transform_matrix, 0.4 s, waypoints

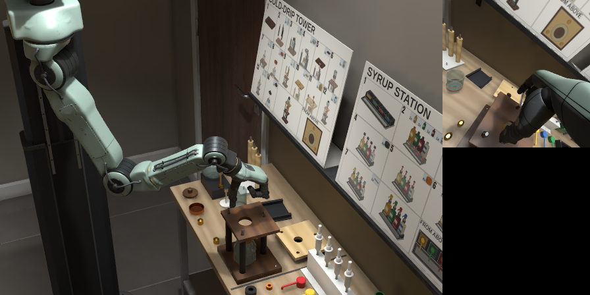R 337 522 239, -2 1 -100, 0 100 1, 68, tips 20 -3 149, 20 116 151, 8 52 90, -13 49 79. Base. Camera 1899 -165 1520, -79 30 -54, 36 93 -1
matrix: -1.000 -0.002 -0.018 0.337 -0.002 1.000 0.010 0.522 0.018 0.010 -1.000 0.239; gripper: 0.068; thumb: 0.020 -0.003 0.149; index: 0.020 0.116 0.151; middle: 0.008 0.052 0.090; ring: -0.013 0.049 0.079
base: 0.000 0.000 0.000

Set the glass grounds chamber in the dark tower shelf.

matrix: -1.000 -0.002 -0.004 0.250 -0.002 1.000 0.005 0.544 0.004 0.005 -1.000 0.221; gripper: 0.049; thumb: 0.020 0.008 0.149; index: 0.020 0.101 0.150
